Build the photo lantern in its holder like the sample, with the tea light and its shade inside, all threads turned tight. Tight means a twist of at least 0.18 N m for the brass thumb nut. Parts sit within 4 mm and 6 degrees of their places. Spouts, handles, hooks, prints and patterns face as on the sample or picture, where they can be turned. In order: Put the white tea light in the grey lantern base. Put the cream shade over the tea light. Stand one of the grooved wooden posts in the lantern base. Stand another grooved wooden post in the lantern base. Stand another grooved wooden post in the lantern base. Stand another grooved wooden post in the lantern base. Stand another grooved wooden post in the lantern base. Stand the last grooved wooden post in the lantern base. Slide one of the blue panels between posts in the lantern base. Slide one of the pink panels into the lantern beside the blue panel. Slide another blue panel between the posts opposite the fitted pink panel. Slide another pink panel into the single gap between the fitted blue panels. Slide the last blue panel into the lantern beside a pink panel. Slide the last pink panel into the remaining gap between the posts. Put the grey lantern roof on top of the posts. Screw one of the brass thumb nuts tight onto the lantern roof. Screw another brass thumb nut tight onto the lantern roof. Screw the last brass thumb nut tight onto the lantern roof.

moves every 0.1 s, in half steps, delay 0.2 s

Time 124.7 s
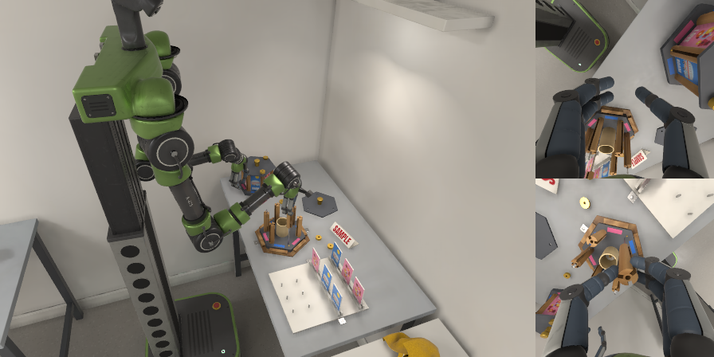C536 R520729515499600501460501408014t500485644i512516645m488517646e444701455 L464747580500600500558500581029t500524645i512477647m488477647e370697544

R500570504
R498580502
R498584498500500500500
R498584498
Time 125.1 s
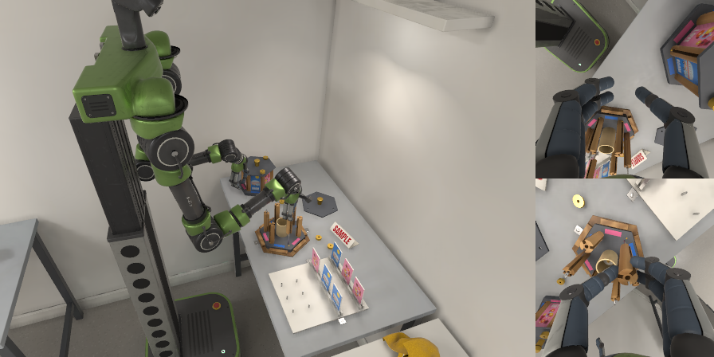C536 R520740515498600499460498408014t500485644i512516645m488517646e443702454 L464747580500600500558500581029t500524645i512477647m488477647e370697544

R498574498
R498560498
R498538498
R498522498
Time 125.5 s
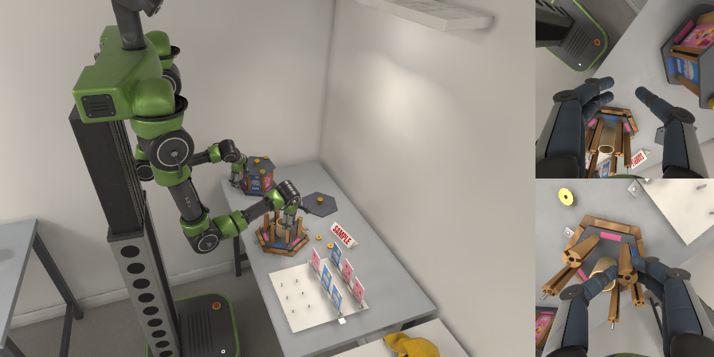C536 R520754515497600499460498409014t500485644i512516645m488517646e442702454 L464747580500600500558500581029t500524645i512477647m488477647e370697544

Rt500516494m500482492
hold
hold
Rt500508497i500493497m500491496
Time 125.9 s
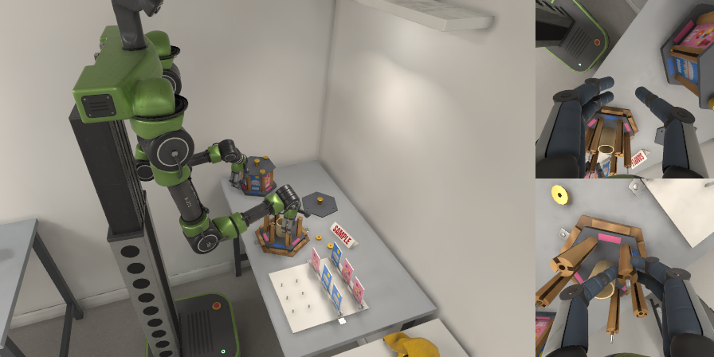C536 R520756515498600499460498409014t500484644i512515645m488517646e442702453 L463747580500600500558500581029t500524645i512477647m488477647e370697544

Rt500501500i500501500m500500501
Rt500499500i500502500m500502500
Rt500498500i500503500m500503500
Rt500497500i500503500m500503500
R498498500m500502500
hold
Rt500497500i500502500m500501500
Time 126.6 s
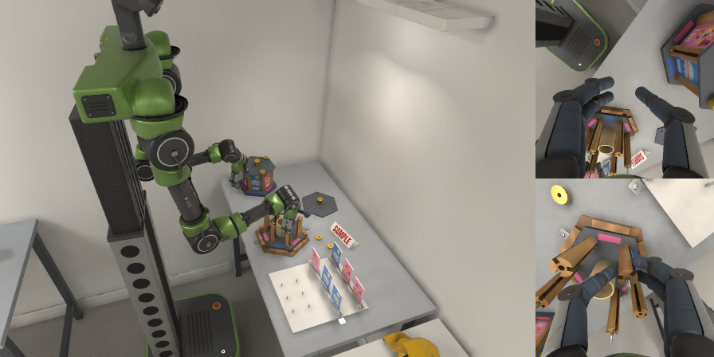C536 R520757515498600499460498409022t500481644i512520646m488521646e442702453 L464747580500600500558500581029t500524645i512477647m488477647e370697545

Rt500497501i500502501
Rt500496501i500502501m500501501
Ri500502501
Rm500501500
R498494498 L499496506500498500500
R498488498 L498490518500494500500
R498476498 L497482538500488500500
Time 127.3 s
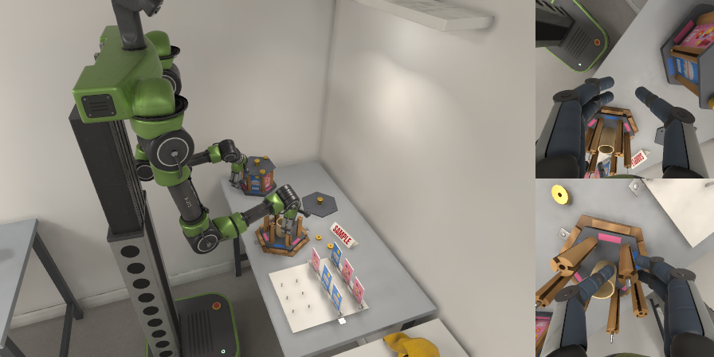C536 R520756515498600499460498408029t500476645i512522647m488522647e442702453 L464747580500600500558500581029t500524645i512477647m488477647e370697544

R498460498 L497472562500480500500
R501446494 L497464583500474500500
R505438486500504502500 L494458595500470500500
R513442465500510504500t500501500i500499500 L495456601500468500500
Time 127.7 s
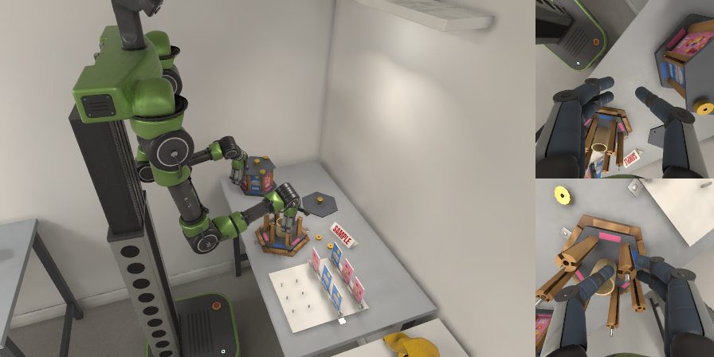C536 R520752515498600499460498409029t500476645i512523647m488523646e442702453 L463743588500600500551500586029t500524645i512477647m488477647e376699542

R523454436503520506500t500507498i500494498m500495499 L495456599502468500500
R534474405503528508500t500503500i500496500m500497500 L495462585502472500500
R544494382503534510500t500506498i500495499m500495499 L496470565502480500500
R549508367505538510500t500514494i500488496m500488496 L496480541500488500500
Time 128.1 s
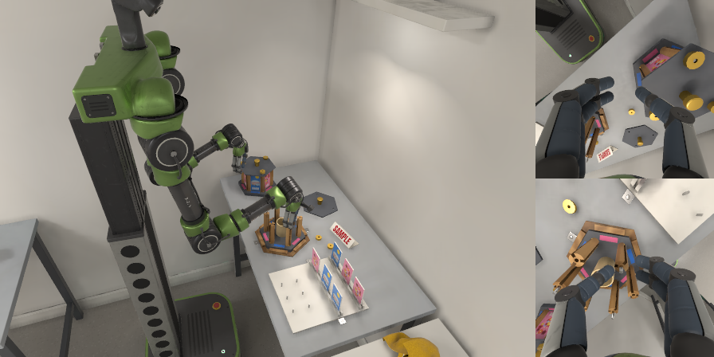C536 R523743508495600500453498412023t500480645i512520646m488521646e442702452 L463736605500600500534500594029t500524645i512477647m488477647e388701543

R552514363505540510500t500502500i500498500m500498500 L498488520
R552518361507542509500t500508498i500494498m500494498
R552518361507542509500t500492504i500506503m500505503 L498498500502498502500
R552518361507542509500i500505502m500504502
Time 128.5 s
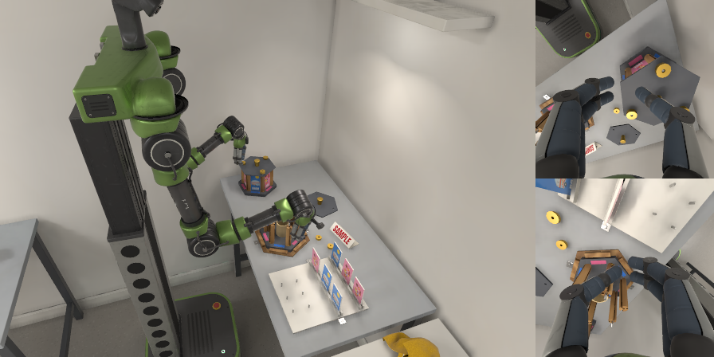C536 R531744487490599505435497424009t500487642i512513645m488514644e443702449 L463733612500600499528501596029t500524645i512477647m488477647e392702545

R552516361507540509500
R552516361507540507500
R552516361507540507500
R547518369506538505500
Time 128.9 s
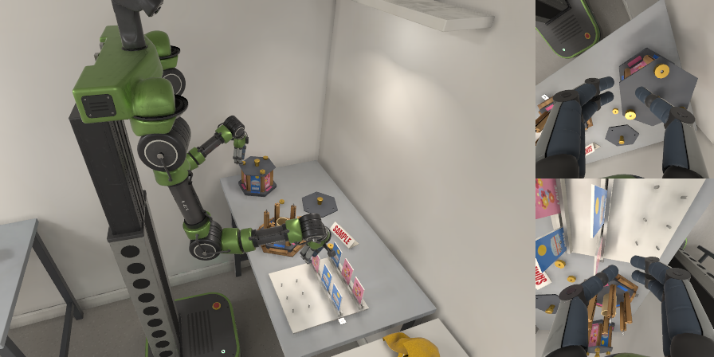C536 R541747463486598513418496442019t500481645i512517647m488517646e449701445 L463733612500600500527500596029t500524645i512477647m488477647e392702545

R540516386506534505500
R529510415506526503500
R518506448502516502500
R508502475500508500500
